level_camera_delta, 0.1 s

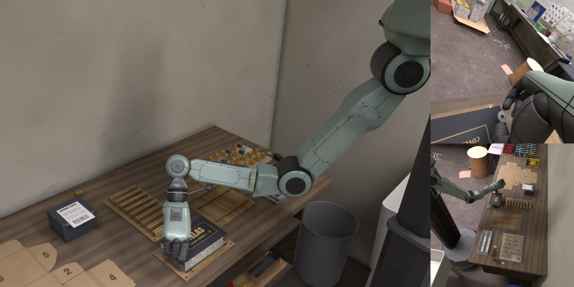R -70 846 852, -1 100 0, 1 0 -100, 15, tips 22 33 128, 23 80 131, 8 52 90, -13 48 79. Base. Camera 899, 2 48 88, 100 -3 0

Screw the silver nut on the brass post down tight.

R501499499500463499501t500499500i500500500m501500499r500500500 B500500500
